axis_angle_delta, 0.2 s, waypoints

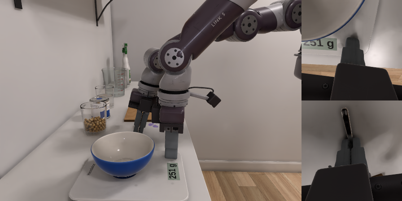R 668 -33 16, 25 1 -97, 97 4 25, 6. L 575 126 30, 1 0 -100, -12 -99 0, 0. Camera 606 557 285, 4 -96 -28, -100 -4 0

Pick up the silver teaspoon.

right position: 0.0 0.0 -0.1; rotation: 0.46 -0.88 -0.11 0.2; gripper: 0.0
left position: -0.2 0.0 -0.6; rotation: -0.16 0.35 -0.92 0.6
